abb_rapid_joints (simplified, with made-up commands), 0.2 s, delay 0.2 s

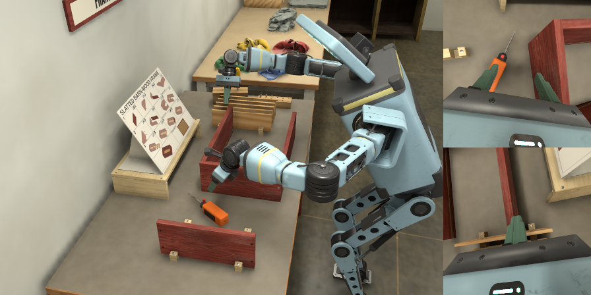R joints 117 24 -73 39 110 -89 -75, 689 -193 166, -1 57 -82, 100 2 0, 0. L joints 127 68 -99 99 -86 57 10, 589 365 131, 42 -27 -87, -36 -92 12, 77. Torso joints 365. Base. Camera 235 1593 1117, 22 -81 -55, -97 -24 -3
T_ROB_R: MoveAbsJ [116.8,23.7,-73.4,39.5,109.7,-88.5,-75.1], v10, fine, tool0;
T_ROB_R: g_MoveTo 0.0;
T_ROB_L: MoveAbsJ [126.6,68.3,-98.9,98.7,-86.2,56.9,9.9], v10, fine, tool0;
T_ROB_L: g_MoveTo 77.0;
Set_torso [364.7];
Set_base [0.0,0.0,0.0];

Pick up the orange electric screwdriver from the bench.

T_ROB_R: g_MoveTo 0.1;
T_ROB_L: MoveAbsJ [117.2,80.1,-98.2,102.3,-80.2,36.7,-14.4], v300, fine, tool0;
